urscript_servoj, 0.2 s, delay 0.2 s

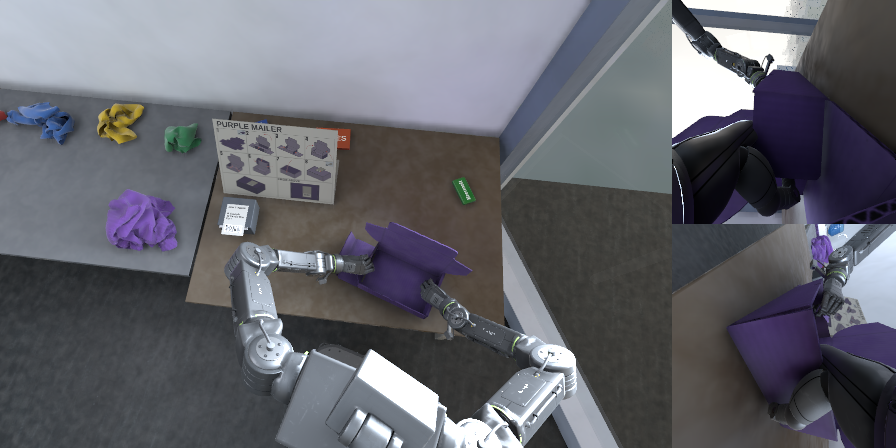R joints 65 38 -127 90 -43 -17 74, 470 -127 18, 54 -5 -84, 10 100 0, 23, tips 11 22 104, 17 57 105, 3 57 105, -11 58 102, -23 60 92. L joints 54 41 -116 77 56 32 -41, 482 117 35, 68 -32 -66, 12 94 -32, 8, tips 14 -24 90, 15 -54 92, 6 -36 62, -9 -34 53, -18 -33 47. Torso joints 842. Base. Camera 106 72 1374, 32 14 -94, 37 -93 -1
servoj([1.1424, 0.6700, -2.2079, 1.5657, -0.7590, -0.2977, 1.2921]) # right
rq_move(182) # right
set_thumb([0.011, 0.022, 0.104]) # right
set_index([0.017, 0.057, 0.105]) # right
set_middle([0.003, 0.057, 0.105]) # right
set_ring([-0.011, 0.058, 0.102]) # right
set_little([-0.023, 0.060, 0.092]) # right
servoj([0.9414, 0.7085, -2.0201, 1.3386, 0.9741, 0.5566, -0.7083]) # left
rq_move(229) # left
set_thumb([0.014, -0.024, 0.090]) # left
set_index([0.015, -0.054, 0.092]) # left
set_middle([0.006, -0.036, 0.062]) # left
set_ring([-0.009, -0.034, 0.053]) # left
set_little([-0.018, -0.033, 0.047]) # left
set_torso([0.842])
set_base([0.000, 0.000, 0.0000])

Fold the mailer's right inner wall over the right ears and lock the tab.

servoj([1.3372, 0.6702, -2.3165, 1.6337, -0.5973, -0.1246, 1.3522]) # right
rq_move(143) # right
set_thumb([0.012, 0.014, 0.104]) # right
set_index([0.017, 0.065, 0.105]) # right
set_middle([0.003, 0.065, 0.105]) # right
set_ring([-0.011, 0.066, 0.102]) # right
set_little([-0.023, 0.067, 0.092]) # right
servoj([0.7384, 0.8448, -1.5162, 1.6496, 1.1775, -0.0926, -0.9710]) # left
rq_move(206) # left
set_thumb([0.014, -0.019, 0.090]) # left
set_index([0.014, -0.059, 0.092]) # left
set_middle([0.005, -0.037, 0.064]) # left
set_ring([-0.008, -0.034, 0.055]) # left
set_little([-0.017, -0.032, 0.049]) # left
